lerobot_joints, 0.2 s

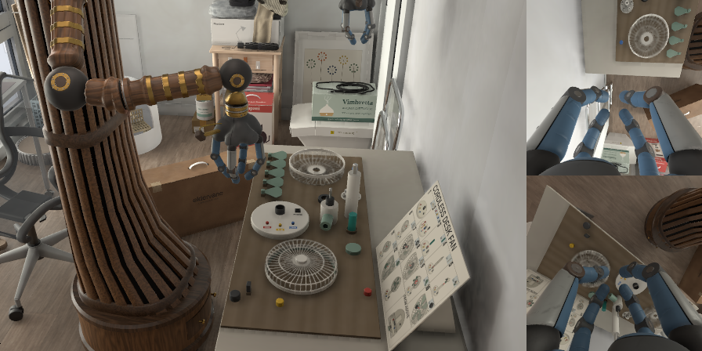R joints 83 42 -95 105 42 -98 -70, 559 -412 1107, 0 0 -100, 0 100 0, 33, tips 0 -27 179, 26 0 179, 0 26 179, -26 0 179. L joints 44 52 -54 73 47 -97 63, 819 405 1250, 13 -11 -98, -60 -80 1, 33, tips 0 26 179, 26 0 178, 0 -26 178, -27 0 178. Torso joints 727. Base. Camera 903 -1674 1886, -18 84 -52, 98 21 0
{"right_j1.pos": 83.1, "right_j2.pos": 41.5, "right_j3.pos": -94.8, "right_j4.pos": 104.5, "right_j5.pos": 41.8, "right_j6.pos": -97.6, "right_j7.pos": -69.9, "right_grip.pos": 17, "right_thumb_x.pos": 0.0, "right_thumb_y.pos": -26.5, "right_thumb_z.pos": 178.6, "right_index_x.pos": 26.5, "right_index_y.pos": -0.1, "right_index_z.pos": 179.0, "right_middle_x.pos": 0.0, "right_middle_y.pos": 26.5, "right_middle_z.pos": 179.0, "right_ring_x.pos": -26.5, "right_ring_y.pos": -0.1, "right_ring_z.pos": 179.0, "left_j1.pos": 44.0, "left_j2.pos": 52.4, "left_j3.pos": -53.7, "left_j4.pos": 72.7, "left_j5.pos": 46.6, "left_j6.pos": -96.6, "left_j7.pos": 62.8, "left_grip.pos": 17, "left_thumb_x.pos": 0.0, "left_thumb_y.pos": 26.4, "left_thumb_z.pos": 178.8, "left_index_x.pos": 26.4, "left_index_y.pos": 0.0, "left_index_z.pos": 178.4, "left_middle_x.pos": 0.0, "left_middle_y.pos": -26.4, "left_middle_z.pos": 178.3, "left_ring_x.pos": -26.6, "left_ring_y.pos": 0.0, "left_ring_z.pos": 178.3, "t1.pos": 726.6, "forward.pos": 0.0, "left.pos": 0.0, "turn_left.pos": 0.0}

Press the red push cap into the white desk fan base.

{"right_j1.pos": 83.2, "right_j2.pos": 41.5, "right_j3.pos": -94.8, "right_j4.pos": 104.6, "right_j5.pos": 41.8, "right_j6.pos": -97.6, "right_j7.pos": -69.9, "right_grip.pos": 17, "right_thumb_x.pos": 0.0, "right_thumb_y.pos": -26.6, "right_thumb_z.pos": 178.6, "right_index_x.pos": 26.9, "right_index_y.pos": 0.0, "right_index_z.pos": 179.2, "right_middle_x.pos": 0.0, "right_middle_y.pos": 26.9, "right_middle_z.pos": 179.2, "right_ring_x.pos": -26.9, "right_ring_y.pos": 0.0, "right_ring_z.pos": 179.2, "left_j1.pos": 44.7, "left_j2.pos": 54.8, "left_j3.pos": -59.5, "left_j4.pos": 71.6, "left_j5.pos": 50.1, "left_j6.pos": -94.8, "left_j7.pos": 63.0, "left_grip.pos": 17, "left_thumb_x.pos": 0.0, "left_thumb_y.pos": 26.7, "left_thumb_z.pos": 178.9, "left_index_x.pos": 26.8, "left_index_y.pos": 0.0, "left_index_z.pos": 178.5, "left_middle_x.pos": 0.0, "left_middle_y.pos": -26.8, "left_middle_z.pos": 178.5, "left_ring_x.pos": -27.0, "left_ring_y.pos": 0.0, "left_ring_z.pos": 178.4, "t1.pos": 726.7, "forward.pos": 0.0, "left.pos": 0.0, "turn_left.pos": 0.0}
